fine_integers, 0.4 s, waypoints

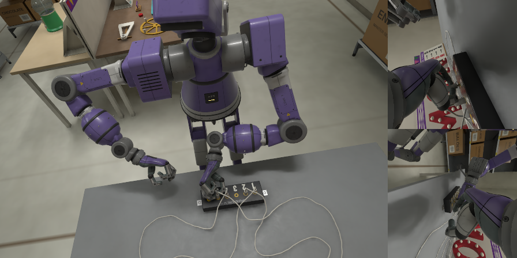R 288 -234 91, 74 19 -65, -25 97 -1, 12, tips 17 28 106, 17 66 108, 7 44 75, -10 40 66. L 363 -38 56, 83 37 -42, -41 91 -1, 1, tips 18 -34 106, 19 -56 108, 7 -44 63, -10 -43 56. Base. Camera 736 -30 941, -64 -6 -77, 9 98 -15
28839,-23425,9055,-2951,22568,1215,1180,1717,2818,10647,1729,6646,10774,665,4351,7450,-1012,4038,6617,36333,-3777,5613,-4282,19691,2588,94,1814,-3446,10587,1851,-5639,10780,663,-4443,6335,-992,-4255,5643,0,0,0

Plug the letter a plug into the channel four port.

28837,-23396,9032,-2906,22501,1226,1222,1720,2762,10671,1753,6560,10772,664,4356,7466,-1014,4037,6626,36376,-3746,5316,-4283,19701,2597,0,1881,-4153,10274,1957,-4832,10355,660,-4444,6323,-992,-4355,5543,-31,-24,2
